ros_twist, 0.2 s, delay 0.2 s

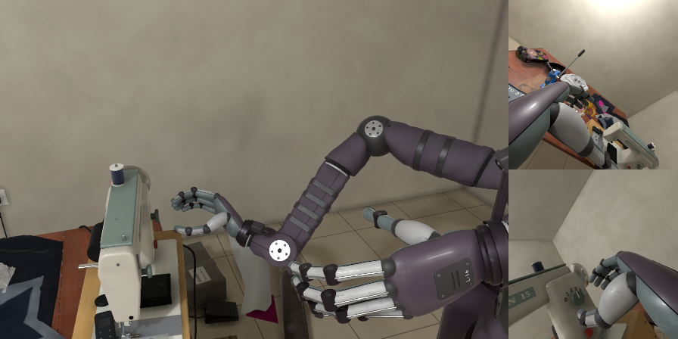R 767 83 937, 80 60 0, 52 -69 50, 53, tips 15 8 140, 21 76 141, 4 76 140, -12 77 136, -27 80 121. L 310 386 1195, 90 -34 -28, -32 -94 13, 114, tips 15 24 137, 21 -109 141, 4 -109 141, -13 -110 136, -28 -111 118. Camera 188 834 1512, 41 -80 -44, -89 -45 0

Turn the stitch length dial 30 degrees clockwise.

right_twist: {linear: {x: 0.067, y: 0.051, z: 0.005}, angular: {x: 0.02, y: 0.01, z: -0.02}}
right_gripper: {position: 0.042}
right_thumb: {thumb_x: 0.000, thumb_y: 0.000, thumb_z: 0.000}
right_index: {index_x: 0.000, index_y: -0.012, index_z: 0.000}
right_middle: {middle_x: 0.000, middle_y: -0.013, middle_z: 0.000}
right_ring: {ring_x: 0.000, ring_y: -0.013, ring_z: 0.000}
right_little: {little_x: 0.000, little_y: -0.013, little_z: 0.000}
left_twist: {linear: {x: 0.000, y: 0.000, z: 0.000}, angular: {x: 0.00, y: 0.00, z: 0.00}}
left_gripper: {position: 0.114}
left_thumb: {thumb_x: 0.000, thumb_y: 0.000, thumb_z: 0.000}
left_index: {index_x: 0.000, index_y: 0.000, index_z: 0.000}
left_middle: {middle_x: 0.000, middle_y: 0.000, middle_z: 0.000}
left_ring: {ring_x: 0.000, ring_y: 0.000, ring_z: 0.000}
left_little: {little_x: 0.000, little_y: 0.000, little_z: 0.000}
